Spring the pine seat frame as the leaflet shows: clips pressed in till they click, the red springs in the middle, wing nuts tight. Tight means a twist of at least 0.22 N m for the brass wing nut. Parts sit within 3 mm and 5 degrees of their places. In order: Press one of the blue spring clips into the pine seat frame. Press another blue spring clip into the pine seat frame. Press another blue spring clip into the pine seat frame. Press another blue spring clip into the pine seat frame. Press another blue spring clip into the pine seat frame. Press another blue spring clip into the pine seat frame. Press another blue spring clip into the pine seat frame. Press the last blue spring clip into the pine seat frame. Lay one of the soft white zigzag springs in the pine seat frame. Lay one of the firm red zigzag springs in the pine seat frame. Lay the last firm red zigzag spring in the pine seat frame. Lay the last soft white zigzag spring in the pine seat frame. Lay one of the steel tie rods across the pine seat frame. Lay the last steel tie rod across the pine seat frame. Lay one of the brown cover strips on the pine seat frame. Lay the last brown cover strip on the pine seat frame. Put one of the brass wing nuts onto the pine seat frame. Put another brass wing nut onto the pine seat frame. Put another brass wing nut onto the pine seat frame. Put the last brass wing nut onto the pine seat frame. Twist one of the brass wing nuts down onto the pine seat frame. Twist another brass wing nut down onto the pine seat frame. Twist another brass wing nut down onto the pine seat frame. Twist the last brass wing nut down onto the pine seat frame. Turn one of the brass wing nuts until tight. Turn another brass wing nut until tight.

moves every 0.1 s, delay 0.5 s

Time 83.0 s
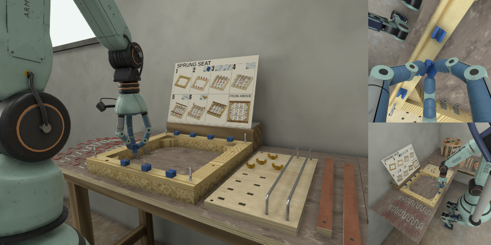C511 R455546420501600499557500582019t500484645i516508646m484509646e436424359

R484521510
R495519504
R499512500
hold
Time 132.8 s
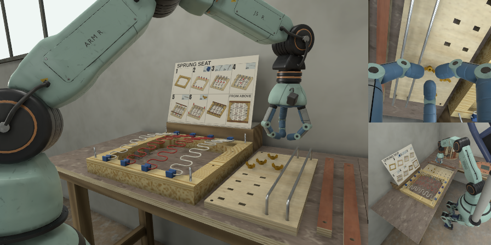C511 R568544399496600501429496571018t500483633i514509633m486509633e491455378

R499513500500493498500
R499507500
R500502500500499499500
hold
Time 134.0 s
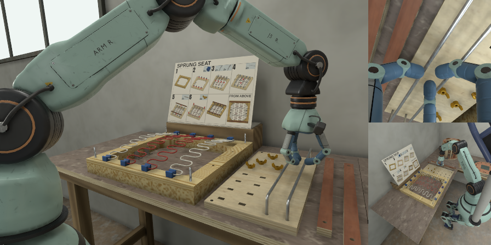C511 R574561396500600500418500557018t500483633i514509633m486509633e497462378

Rt500505500i496497500m505497500
hold
Rt500505500i496497500
Rt500505500i495497500m505497500
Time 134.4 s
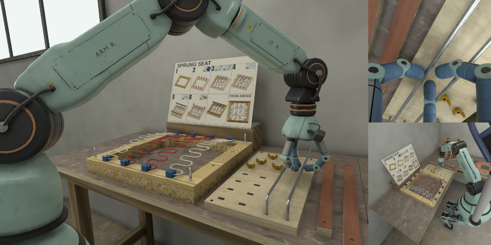C511 R574564396500600500418500557018t500483633i514509633m486509633e498463378

Rt500499500m505497500
Ri495497499m505496499
Ri495497499m505496499
Rt500502499i499499499m502498498
Rt500509495i491495493m509494492
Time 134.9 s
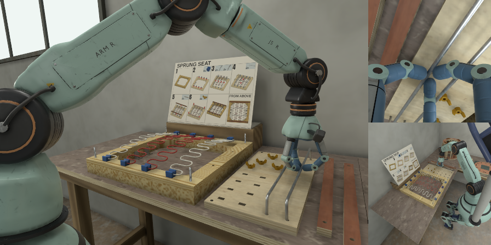C511 R574564396500600500418500557009t500488633i511506633m490506633e498463378

Rt500516490i484491484m517490483
Rt500519486i479488478m521487477
Rt500516488i481489481m520488480
Rt500515489i482488482m519488481
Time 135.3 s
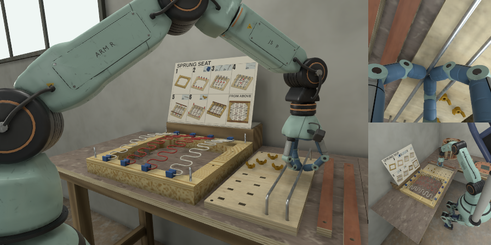C511 R574564396500600500418500557005t500485633i507504633m494504634e498463378

hold
Ri481488481m519487480
Rt500516488i481487480m520487479
Ri480487479m520487478
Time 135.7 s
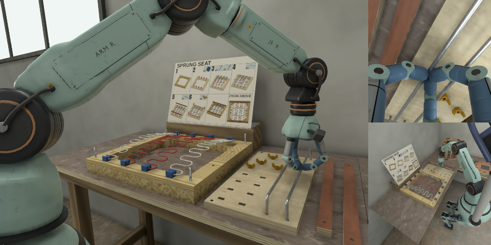C511 R574564396500600500418500557000t500489632i506505632m495504632e498463378

R500499500
R500493500
R500484500
R500475500
R500469500
R499464501500501500500
R497462503500503500500
R491463509500506500500
R484468516500509500500
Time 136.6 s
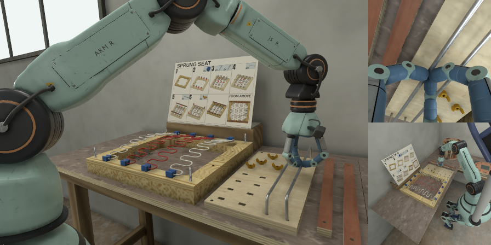C511 R574559396500600500418500557000t500489632i506505632m495504632e496460378

R478477523500512501500
R474485527500515501500
R472493529500518500500
R470496530500519500500
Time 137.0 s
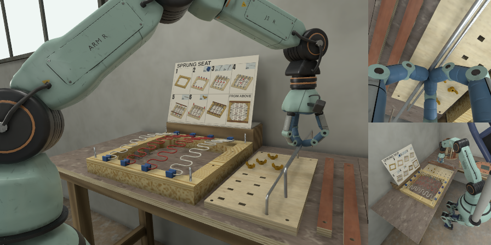C511 R573543397501600500420500560000t500489632i506505632m495504632e491454377

R470499529500519501500
R471500529500518501500
R472500530500518500500
R471499530501519500500
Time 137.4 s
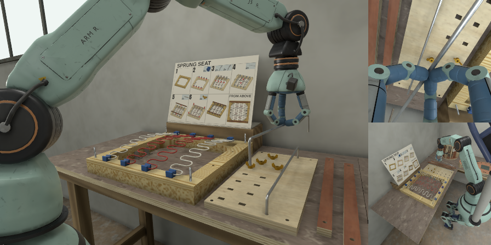C511 R563534407501600500433500575000t500489632i506505632m495504632e482448380

R470499529501519500500
R471500529500519501500
R471500530500518501500
R471500530500518500500
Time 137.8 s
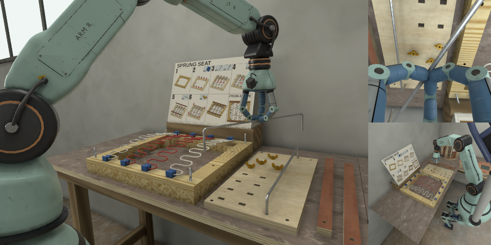C511 R550534420500600499458501591000t500489632i506505632m495504632e475444384

R471500529501519500500
R471499529501519501500
R471499529500519501500
R471500529500519500500
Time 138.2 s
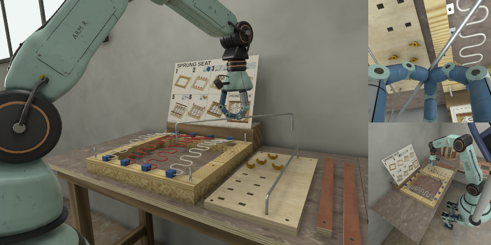C511 R537534433500600499486501599000t500489632i506505632m495504632e469442387

R470500530501519500500
R471500530501518500500
R471501529500516501500
R471503529500515501500
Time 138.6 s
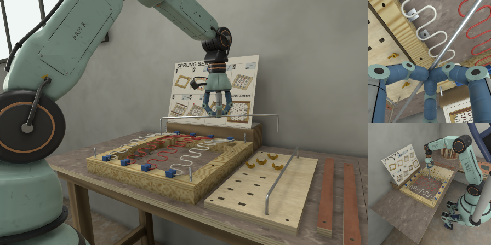C511 R524534447500600500514500599000t500489632i506505632m495504632e464442391

R473509527501512500500
R477514524501508500500
R485518515500505500500
R494521506
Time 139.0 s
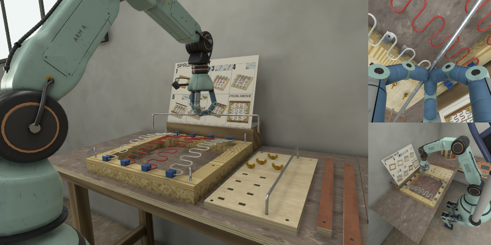C511 R511534460500600500541500591000t500489632i506505632m495504632e460443396

R499518501501501501500
R500514500
R500507500500500500500
R500502500
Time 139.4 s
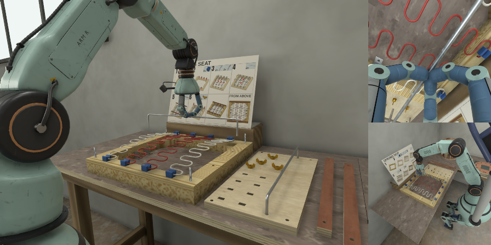C511 R500539471500600500555500583000t500489632i506505632m495504632e458446402

hold
hold
R500506498503500498500
R500512497506500496500
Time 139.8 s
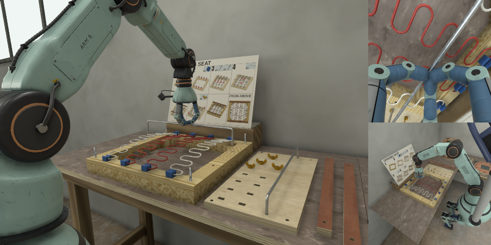C511 R499546472499600500557501582000t500489632i506505632m495504632e459448404

R500510497
R500505499
R500503500
R500504500
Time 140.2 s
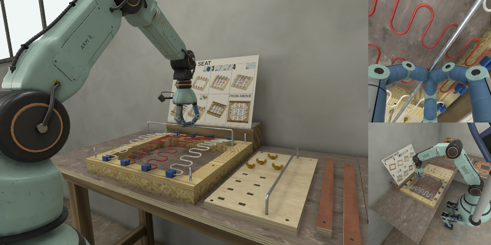C511 R499548472501600501557498582000t500489632i506505632m495504632e459447403

R500503500
R500502500
hold
R500501500
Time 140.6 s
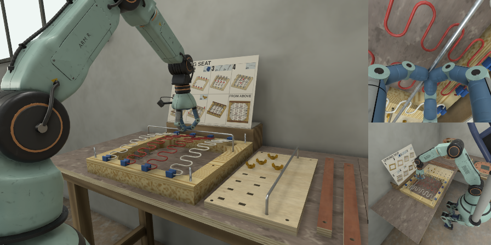C511 R499551471503600505557494582000t500489632i506505632m495504632e459446402

hold
hold
R499502500500500499500
R499505500
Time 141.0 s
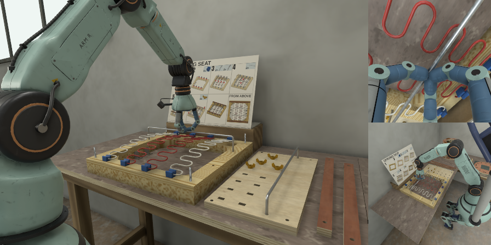C511 R499552471503600505557494582000t500489632i506505632m495504632e459447402

R499506501
R500506500
R500506500
R500505500
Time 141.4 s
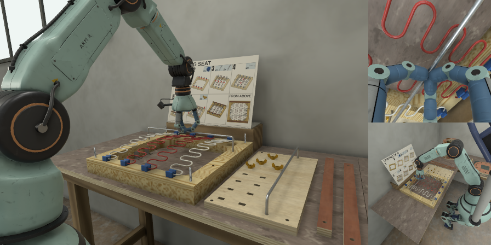C511 R499553471504600505557494582000t500489632i506505632m495504632e459447403

hold
hold
R500500500
hold
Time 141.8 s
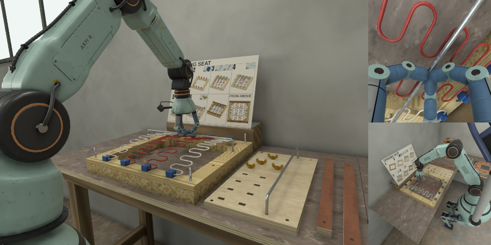C511 R499555471504600505556494582000t500489632i506505632m495504632e459448404

hold
Rt500511491i486491486m514490485
Rt500502497i498498495m501498495
Rt500495500i508503500m491504500
Rt500493501i509504501m490504501
Rt500493502
Rt500496501
Rt500500501
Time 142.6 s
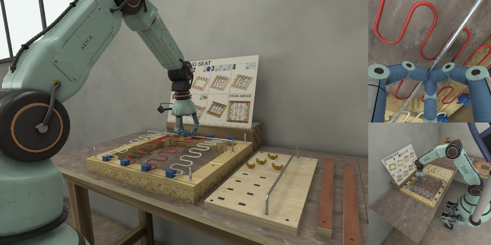C511 R499556471504600505556494582001t500489631i506505632m495504632e459448404

Rt500501500
hold
hold
R500490500
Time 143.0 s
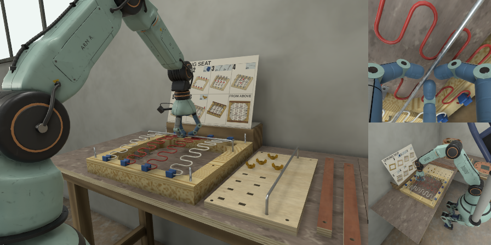C511 R499556471504600505556494582018t500482633i514508632m486508633e459448404

R501479498
R508472490500499500500
R518472482499497500500
R527482473499495500500
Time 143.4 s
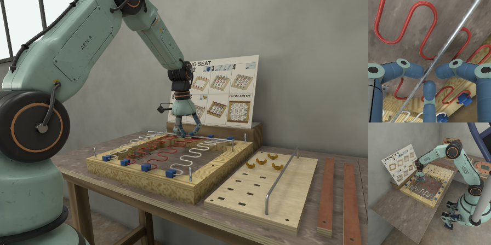C511 R499556471504600505556494582019t500483633i515509632m485508633e459448404

R533492466499494501500
R536498462499494501500
R537499462499494500500
R537500462499494500500
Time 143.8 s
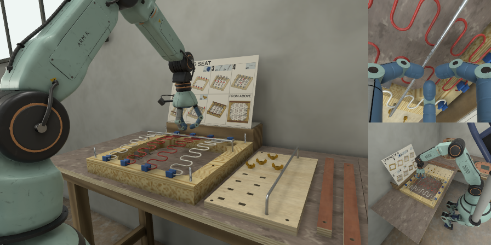C511 R503545467504600505555494583019t500483633i515509632m485508633e458444399

R536500463499493500500
R536501463499493500500
R536500463498494500500
R537500462498494500500
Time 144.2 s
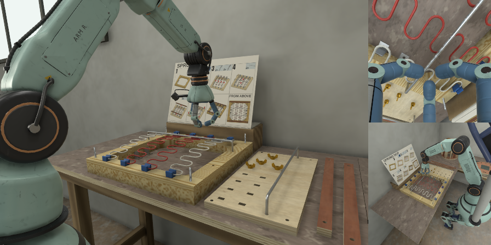C511 R518543451503600504547495588019t500483633i515509632m485508633e463442392

R537500463499494500500
R536500463499494500500
R536500463499493499500
R536501463499493499500
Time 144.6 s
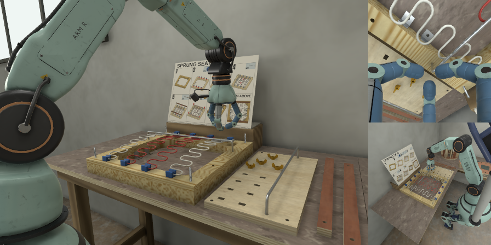C511 R534543435502600503538496593019t500483633i515509632m485508633e469443387

R535501463499494500500
R535507464499494500500
R532515467498494500500
R521525478498494500500
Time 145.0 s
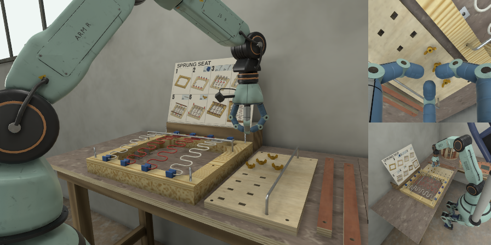C511 R550543418501600503528497596019t500483633i515509632m485508633e477445383

R510531490499494500500
R503528497499494499500
R500520500499494499500
R500510501500496500500
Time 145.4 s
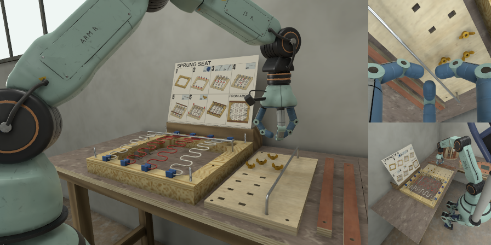C511 R565546402500600501518499598019t500483633i515509632m485508633e487452379

hold
hold
hold
R499505500
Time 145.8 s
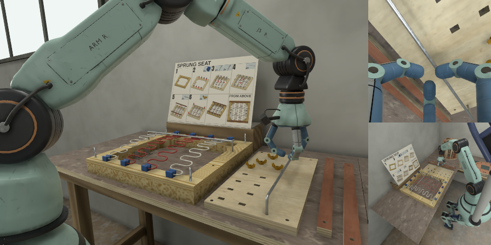C511 R568558399500600500509500600019t500483633i515509632m485508633e492457379

R499511500
R500512500
R500510500
hold
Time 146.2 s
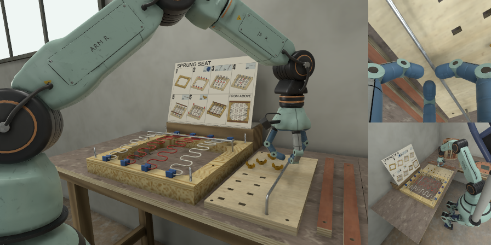C511 R568559399500600500508500600019t500483633i515509632m485508633e493457379

R499501500499500500500
R500500500t500505500i496497500m505498500
hold
Rt500505500i496497500m505497500
